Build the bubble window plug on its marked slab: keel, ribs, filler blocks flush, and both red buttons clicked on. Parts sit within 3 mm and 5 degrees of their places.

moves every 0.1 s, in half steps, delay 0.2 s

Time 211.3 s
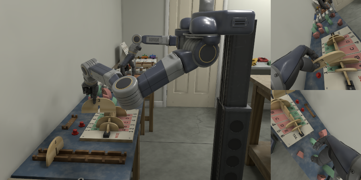C516 R490588645525597506407526475027t515526625i523568626m507568626r490540566l479539560e579534651 L453598553499600510510510401004t515463625i524444626m507443625r490458556l478458550e493560456

L532510533500520500500
L516506514500510500500
hold
L504498497502500500500
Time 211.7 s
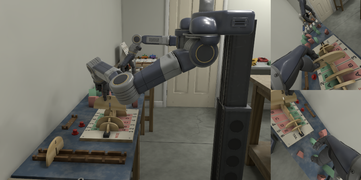C516 R490588645525597506407526475027t515526625i523568626m507568626r490540566l479539560e579534651 L461601562500600510492510401004t515463625i524444626m507443625r490458556l478458550e492560464

hold
L502498500
hold
hold
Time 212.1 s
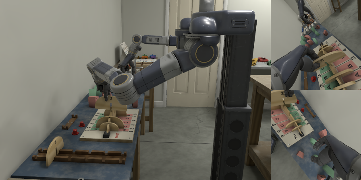C516 R490588645525597507407526475027t515526625i523568626m507568626r490540566l479539560e579534651 L461600562501599511492511401004t515463625i524444626m507443625r490458556l478458550e492561464

L501500496500500498500
L501502496497498496500
L502506498497496494500
L500510498497494492500t503487496i499507498
